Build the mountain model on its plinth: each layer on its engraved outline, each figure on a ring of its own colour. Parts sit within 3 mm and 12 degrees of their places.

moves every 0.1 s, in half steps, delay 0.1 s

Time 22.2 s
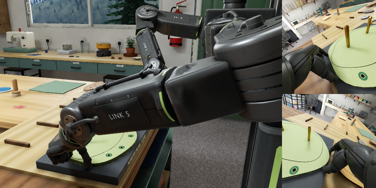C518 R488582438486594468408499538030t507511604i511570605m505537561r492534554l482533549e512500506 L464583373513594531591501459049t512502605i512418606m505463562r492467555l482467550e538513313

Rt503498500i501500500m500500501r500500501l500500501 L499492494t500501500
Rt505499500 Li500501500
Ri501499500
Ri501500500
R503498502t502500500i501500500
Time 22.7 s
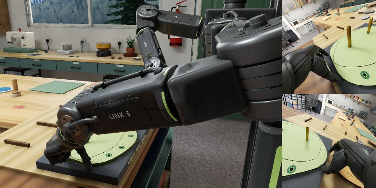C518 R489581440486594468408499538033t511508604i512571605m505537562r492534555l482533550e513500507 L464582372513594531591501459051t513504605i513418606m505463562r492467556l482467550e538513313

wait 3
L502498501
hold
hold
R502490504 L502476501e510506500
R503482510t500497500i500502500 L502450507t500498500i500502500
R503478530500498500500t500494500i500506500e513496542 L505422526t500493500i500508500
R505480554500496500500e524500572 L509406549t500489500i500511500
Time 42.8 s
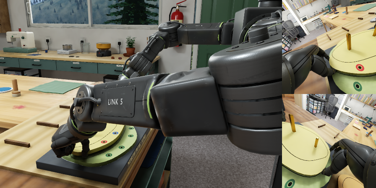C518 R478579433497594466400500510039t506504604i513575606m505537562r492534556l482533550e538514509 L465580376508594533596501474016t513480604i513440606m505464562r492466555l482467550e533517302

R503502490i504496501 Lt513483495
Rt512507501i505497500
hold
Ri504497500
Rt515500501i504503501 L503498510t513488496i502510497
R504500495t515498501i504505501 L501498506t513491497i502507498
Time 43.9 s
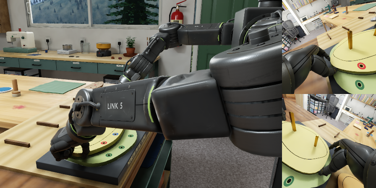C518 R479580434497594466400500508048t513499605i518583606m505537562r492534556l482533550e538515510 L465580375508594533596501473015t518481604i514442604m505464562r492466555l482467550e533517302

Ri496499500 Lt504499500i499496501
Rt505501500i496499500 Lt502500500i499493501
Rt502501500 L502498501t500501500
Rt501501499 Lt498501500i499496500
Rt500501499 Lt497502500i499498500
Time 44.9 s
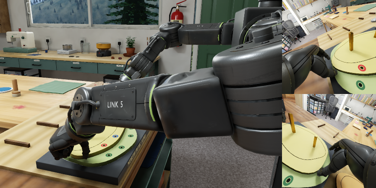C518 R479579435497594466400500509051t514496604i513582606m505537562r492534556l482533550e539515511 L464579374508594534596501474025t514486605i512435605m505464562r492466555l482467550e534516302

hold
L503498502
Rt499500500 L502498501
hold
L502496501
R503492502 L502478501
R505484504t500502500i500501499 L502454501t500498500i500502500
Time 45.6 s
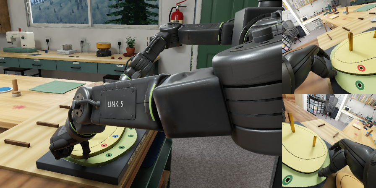C518 R479579435497594466400500509051t513496604i513582606m505537562r492534556l482533550e539515512 L464579375508594534596501474026t512487605i512435605m505464562r492466555l482467550e534517302

R510480517500504500500t500508500i500495499e504482511 L503430502t500494500i500505500
R515480534500508500500t500512500i500490499 L503416502
R524484555500514500500t500512500i500489500 L506420515499500502500t500495500i500505500
R531486573500520500500t500511500i500488500 L511430533496502502500t500495500i500505500
R536492586500522500500t500501500i500498500r500500499e550496557 L520446567493504502500t500495500i500505500
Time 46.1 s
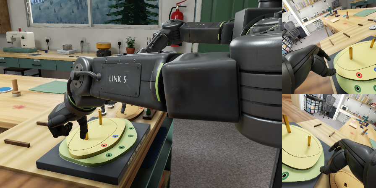C518 R481575441495594466401500514034t513508604i513572605m505537562r492534556l482533550e542512516 L465564376507594533596502474017t513481605i513440605m505464562r492466555l482467550e536515300

R538494593502524501500t500499500i500499500r500500499e556496559 L529460599490506503500t500498500i500502500
R540496594502524501500t500502500i500497500r500499500e560496557 L535474623489506504500t500499500i500501500e419492552
R540498594500526500500i500495500r500500501e562498554 L538482633488506506500t500499500i500502500e409488569
R540498594500526500500t500504500e565500551 L539488636488506506500i500501500
R540500594500526500500t500501500i500499500r500501500e567502547 L540494637488508506500i500501500
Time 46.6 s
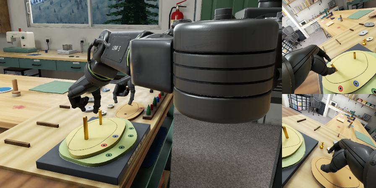C518 R489574461488594468405499532027t513512605i513566605m505537562r492533556l482533550e554512528 L470558398506596526595502470012t513478605i513444605m505464562r492466555l482467550e523513308

R540500594502524501500i500499500e569498544 L540500637488508506500
R540502594500524500500t500501500i500499500r500500499 L540506637488508506500
R539504591500524500500m500500499l501500499 L539518636488508506500
R539506589501524498500m500500501l501500500 L538530633488506506500e433496644
R535508581503522500500m500500501 L537548622488506506500e447494642
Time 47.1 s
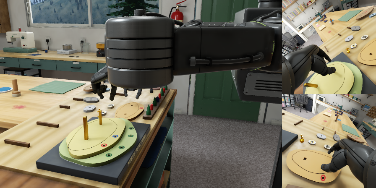C518 R497575481482594470413498549025t513513605i513564605m505537562r492534555l482533550e570512538 L478559427503599516593503464011t513477605i513444605m505464562r492466555l482467550e504512332

R531508573502520501500m500500501r500500501 L531564605491506506500e462504629
R526512559500516500500 L523576577494504505500
R521514548500514500500 L516578549
R515516534 L509568524499502502500
R510516520502506501500 L506556509
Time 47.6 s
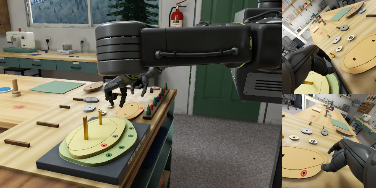C518 R502577496478594473420498560024t513514605i513564605m505537563r492534556l483533550e583514543 L483574446501600510592503461011t513477605i513444605m505464562r492466555l482467550e496515357

R506512509 L502536501
R505506504500502500500
L501504498
hold
hold
hold
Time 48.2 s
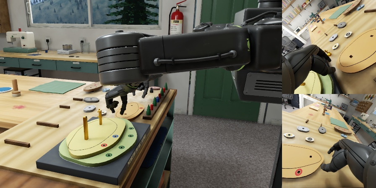C518 R503580498477594474421498562024t513514605i513564605m505537563r492534556l483533550e585515544 L484580447501600510592503461011t513477605i513444605m505464562r492466555l482467550e496520360

hold
hold
hold
R500498497 L501498496
R498498496
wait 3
R502516497 L500516497
R504530495503500500500 L501532496
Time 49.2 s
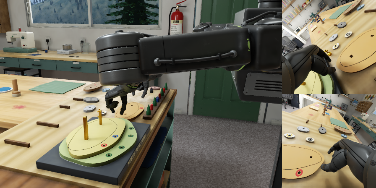C518 R503580498477594474421498562024t513514605i513564605m505537563r492534556l483533550e585515543 L484580447501600510592503461011t513477605i513444605m505464562r492466555l482467550e496520359

R504538495 L501540496
R502538497 L500538497e502518504
R501532498 L501530498e501510506
R501524498 L503524500
R502514497 L503516500
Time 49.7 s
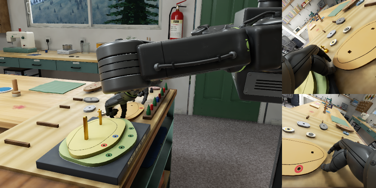C518 R503587497478594475421498561024t513514605i513564605m505537563r492534556l483533550e582518543 L483587447501600510592503460011t513477605i513444605m505464562r492466555l482467550e496523360

R501506496 L502508501
R499504494 L503504502
R496504492 L501504506
R496504489 L504504508
R495506486 L504504511
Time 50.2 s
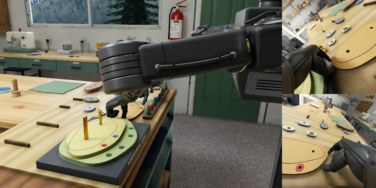C518 R503588497478594475421498561023t511515604i513564605m505537563r492534556l483533550e582519542 L484588447501600510592503460011t510477604i513444605m505464562r492466555l482467550e496524361

R495506484 L506504512t504500500
R495506484t505498501e480502493 L505504514
R495506486t506497501e484500495 L504504511t507500500
Rt506497501
Rt507496501 Li500502500
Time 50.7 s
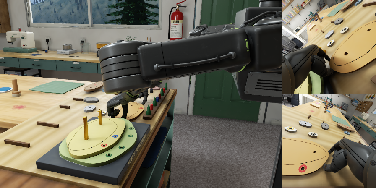C518 R502588495478594475421498562023t506516603i512567605m505537563r492534556l483533550e579519542 L484588449501600509592503461012t506478604i512443606m505464562r492466555l482467550e496524363

R499506492499500502500t508496501
R499506492t509496502i502496500 Lt510498501
Rt510496502 Lt512498501i501503499
R499498492t508499501i502497500m500500499 L505496504t512497501
R500482490t505500500i501498500r500500499 L503480502t513497501i501504499
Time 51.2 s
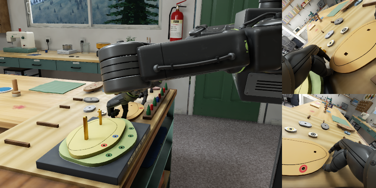C518 R502588495478594475421498562024t509515604i512567605m505537563r492534556l483533550e579518542 L484588449501600509592503461012t506478604i512443606m505464562r492466555l482467550e496525363

R498454486t503500500m500500498l500500499 L503452500t514497500
R497420480r500500498 L500418493t515495500e496452482
R493398465 L496398475t515494499e498436469
R487390448 L488390459t515493499
R479398424500500500500e440448477 L479396437503502500500t515493498
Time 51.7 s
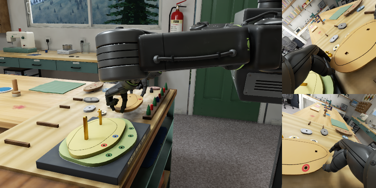C518 R501575492477594475422498562027t509515604i510572605m505537561r492534554l482533549e580514542 L483575447500600510592504460013t510480605i513445605m505464562r492466555l482467550e495518360

R472412404500500500500e414450461 L472410420t515492498
R466428388e394436441 L466428405
R463446378500500500500e386418422 L463446395500502500500
R463460373500502500500e382406400 L461458389500504500500t515492498
R462472370e388404379 L459470385t515491498
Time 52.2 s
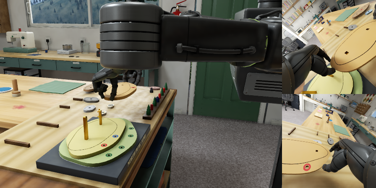C518 R494559473477594475423498563028t509515604i510575605m505537561r492534554l482533549e563502534 L476559427500599510591504459012t511479605i513445605m505464562r492466555l482467550e500508340

R462482370e401412369 L460482383i500501500
R462490370499500502500e414426361 L460490383500502500500
R463494373499500502500e425448362 L460494386t515491497
R465496377499500502500e437474373 L463496393502502501500t515491497
R468496389499500502500e448496392 L466496405502502501500
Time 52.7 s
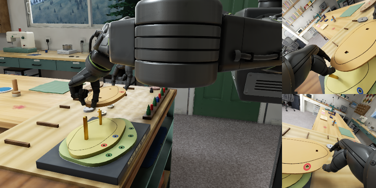C518 R486556447476594476424498565028t509515604i510575605m505537561r492534554l482533549e543484507 L466557401501600510590504457011t512477605i513445605m505464562r492466555l482467550e514508318

R474498404499500502500e460508410 L471496419
R480498423 L478496436i500501499
R485498439 L485496454
R491498458 L493496472500500500500
R496498475 L498496489
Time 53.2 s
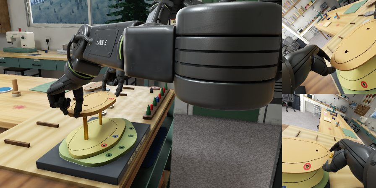C518 R480556430476594477425497566029t509515604i510575605m505537561r492534554l482533549e534485489 L460557385501599510590504456010t513476604i513445605m505464562r492466555l482467550e524510308

hold
Lt504497499i500500501
Lt501498500m500500499r500500499
Lt501499500l500500499
Li500501499
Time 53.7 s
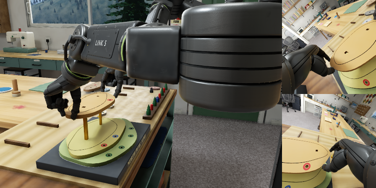C518 R480556428476594476425497566029t510514604i510574605m505537561r492534554l482533549e534485487 L460557383501599510590504456012t509478604i512443606m505464562r492466555l482467550e525510307

Li500501499m500500499
hold
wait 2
R506500495500502497500e498494489 L504502505501504498500
R510504493500506497500e499490482 L504506505501506496500
R510508493500506497500e497494480 L504510505501506496500
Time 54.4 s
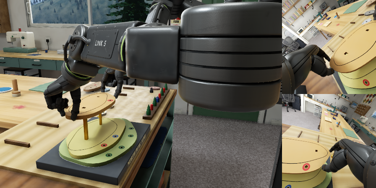C518 R480557428476594476425498567029t510514604i510573605m505537561r492534554l482533549e534485487 L460557384501599510589503455013t508479604i512443605m506464561r492466554l482467549e525510307

R508512493 L505514504
R505516496 L506516505
R504520498 L505520506
R504526498 L505524506
R502530497 L504530505
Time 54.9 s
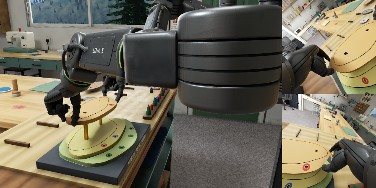C518 R481560427477595477427499568029t510514604i510573605m505537561r492534554l482533549e533485484 L460561383503599510588502453013t507479604i512443605m506464561r492466554l482467549e524511308

R502532497 L504530505
R502532497 L504532505
R502540497 L504540505
R501548498 L504548505
R502550497 L506548505
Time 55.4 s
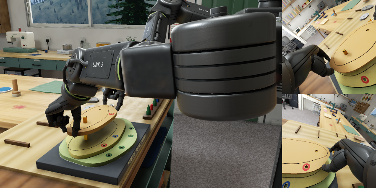C518 R481568427477595477427499568029t510514604i510573605m505537561r492534554l482533549e531490483 L460569383503599510588502453013t507479604i512443605m506464561r492466554l482467549e524512308

R501544498e489548502 L505542506
R502534497 L504532505
R502526497 L504524505
hold
R502506497 L506506505
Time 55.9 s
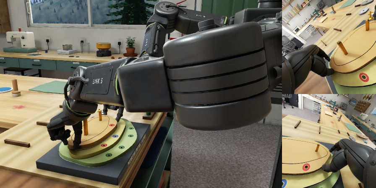C518 R481577427477595477427499568029t510514604i510573605m505537561r492534554l482533549e529498483 L460577383503599510588502453013t507479604i512443605m506464561r492466554l482467549e523515309

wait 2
L504498505
hold
R503498500 L502498504t503498500i500501500
R505498504t503499500i503494500r500500501 L501496498t500499500i500499500
R506496509t502496500i502497500m500500501l500500501 L499496494t500501500
R507496510t502495500 L499496492t501502500i500498500
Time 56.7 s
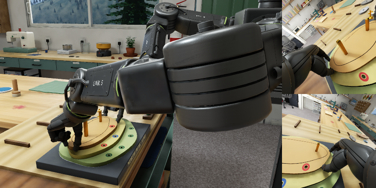C518 R481577427477594477427499568029t511513604i511572605m505537561r492534554l482533549e529499483 L460578383503599510588502453014t507479604i512442605m506464561r492466554l482467549e523515309

R507492510t501495500r500500501 L499494492t501503500i500497500
R507490510t501497500m500500501 L499490492t502504500i500497500m500500501
R506490509 L499490494t503503500r500500501l500500501
Lt504502500
hold
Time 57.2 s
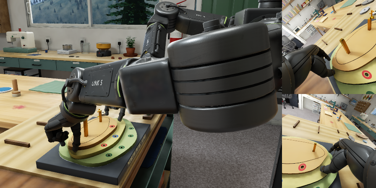C518 R482576429477594477427499568033t513508604i512570605m505537562r492534556l482533550e530498486 L459577381503599511588502453019t509483604i512439605m506464562r492466554l482467549e524515308

Lt502500500
hold
hold
Lt501500500
hold
R502500504 L505498504
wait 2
R503498502
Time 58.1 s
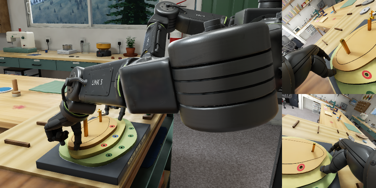C518 R482576430477594477427499568033t513508604i512570605m505537562r492534556l482533550e530498486 L459576381503599511588502453020t513483604i512439605m506464562r492466555l482467550e524515308

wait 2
R503492502 L502478501
R503484502 L502456501
R503476502e502494501 L503428502e504476498
R503472500e504480501 L503414502
R503472500e504482501 L503414502
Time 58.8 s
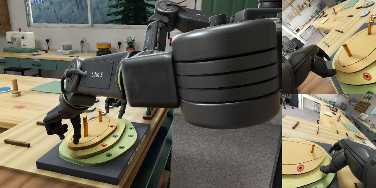C518 R482574430477594477427499568033t513508604i512570605m505537562r492534556l482533550e530496487 L459570382503599511588502453020t513483604i512439605m506464562r492466555l482467550e524513308

R503474500e504484501 L502422501
R502478501 L503438500
R502484501 L502454501
R502490501 L503474502
L503486502
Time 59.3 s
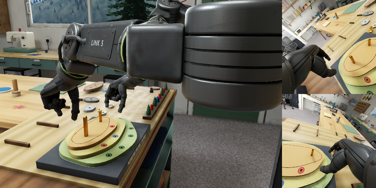C518 R482569430477594477427499568033t513508604i512570605m505537562r492534556l482533550e531493487 L459555382503599511588502453020t513483604i512439605m506464562r492466555l482467550e525509307

hold
hold
R503498502
hold
B501497500
B505488500
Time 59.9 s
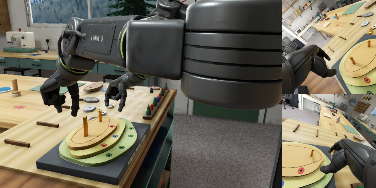C518 R482568430477594477427499568033t513508604i512570605m505537562r492534556l482533550e531493488 L459554382503599511588502453020t513483604i512439605m506464562r492466555l482467550e525509307

B511476500
R501500508498500499500 L500498510498500499500 B517465500
B521455500
B523448500
L504498501 B524445500
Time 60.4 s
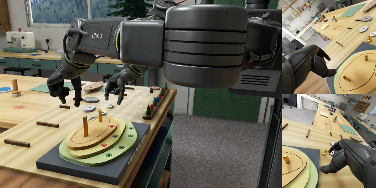C518 R480568449477595477427499568033t513508604i512570605m505537562r492534556l482533550e529493504 L456554401504599510588501453020t513483604i512439605m506464562r492466555l482467550e522509324

B525446500
B524448500
B521454499
B517463499
B512473500
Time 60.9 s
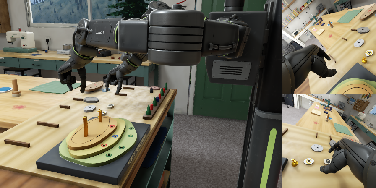C518 R476568480477594476427500568033t513508604i512570605m505537562r492534556l482533550e525493535 L453554432504599510588501453020t513483604i512439605m506464562r492466555l482467550e519509355

B506485500
hold
hold
hold
hold
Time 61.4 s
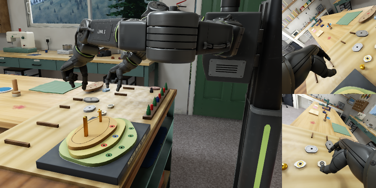C518 R476568485477595477427499568033t513508604i512570605m505537562r492534556l482533550e524493543 L452554437504599511588502453020t513483604i512439605m506464562r492466555l482467550e518509363

hold
hold
hold
R503498500
hold
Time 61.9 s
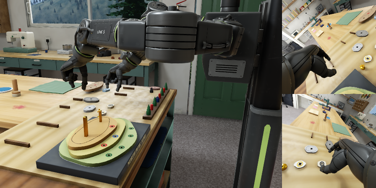C518 R476568485477595477427499568033t513508604i512570605m505537562r492534556l482533550e524493543 L452554438504599511588502453020t513483604i512439605m506464562r492466555l482467550e518509363

hold
hold
R496498522500496500500t500506500i501494500 L499498524502498501500t500495500i500505500
R491498546500492500500t500512500i501488500 L495498551503496500500t500490500
R482498578499486502500t500512500i500488500 L488498586506494499500t500495500i500505500
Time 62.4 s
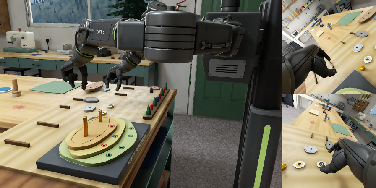C518 R475568487478595476426499567030t513510604i513568605m505537562r492534556l482533550e525493544 L452554439504599511589502454017t513481604i512441605m506464562r492466555l482467550e518509363

R475500604499482502500t500511500i500488500e537492587 L484498612507494498500t500496500i500505500
R472500619499480502500t500510500i500496500 L483498627508492499500t500501500i500502500
R470498625500478503500t500503500i500496500 L482498631510492497500t500499500
R470498625500478503500t500504500i500496500e554500588 L483498634511490498500i500502500e430492600
R470496625500478503500t500500499i500499500e558512586 L481498636511490498500e436492607
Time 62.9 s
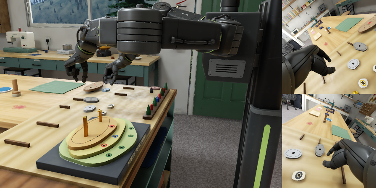C518 R469568509480594473417499556010t513524605i513555605m505537562r492534556l482533550e533492562 L448554464505599516591502459010t513476604i513445605m506464562r492466555l482467550e504507377

R469498626502478501500t500501500i500499500m500500499r500500499l500500499e559522581 L481498636510490500500r500500499
R469498626502478501500t500501500i500499500m500500499r499500500l501500500e557534575 L481498636510490500500r500499500
R467498628499478502500r500500499l500500499e554534565 L481500636510490500500t500499500i500502500
R469498626499478502500e549532554 L480502634511490498500t500498500i500501500r500500501
R470500625500478503500t500501500i500499500m500500501r501500500l500500501e539532541 L481508633511490498500i500502500
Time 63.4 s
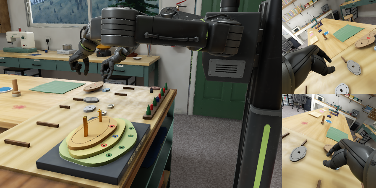C518 R462568536485594470409498541007t513525604i513553605m505537562r491534555l482533549e545496579 L443554493506597524594503465008t513475604i513448606m506464562r492466555l482467550e492506401

R469500626500478503500t500501500m500500501l501500500e529536531 L481514633510490500500i500500499
R467504625500478503500i500499500l500500501e522542524 L482524628510490500500i500499500
R468506623500478503500r499500501 L481536626510492500500i500499500
R470512617502480504500 L484554612510492500500
R472516609502480504500 L487568595507492500500
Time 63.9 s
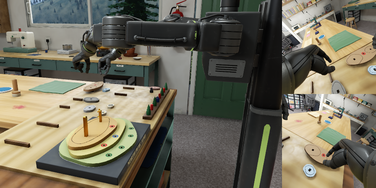C518 R454569563489594467403498526005t513526604i513552605m505536562r492534555l482533550e552504587 L438559522506595530596503472006t513474604i513448605m506463562r492466556l482467550e488510429

R478522590502484504500 L490576567506494502500
R482528571500486503500 L493574542
R489530544500490503500 L497564520503498502500
R495528524 L498548506
R500518510 L500530500
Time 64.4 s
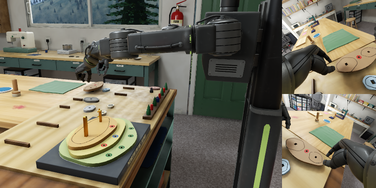C518 R450575580491594466401496516005t513526604i513552605m505536562r491534556l482533550e550518585 L437574534505594533597503475006t513474604i513448605m506463562r492466556l482467550e491521446

hold
hold
hold
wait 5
R502496494 L500498493
hold
